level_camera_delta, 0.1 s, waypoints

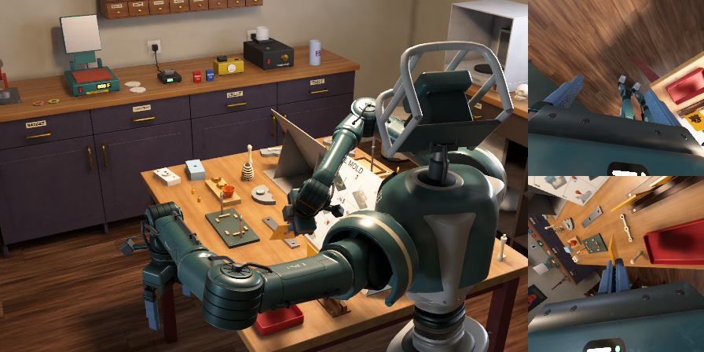R 69 810 1356, -21 77 61, 16 64 -75, 3. L -198 786 993, 0 100 0, 44 0 90, 110. Base. Camera 1053, 0 44 90, 100 1 0

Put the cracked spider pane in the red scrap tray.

R460568446509484497501 L500500500500501501500 B500500500
